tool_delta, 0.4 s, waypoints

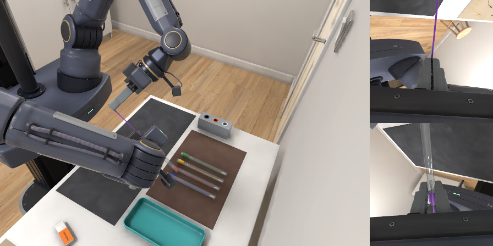R -75 512 449, -10 60 79, -68 54 -49, 11. L -157 437 502, -70 61 -37, 1 -51 -86, 1. Camera 651, 5 70 71, 100 -6 0

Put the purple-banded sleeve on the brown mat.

R500500500500500500489 L557500500500500500499
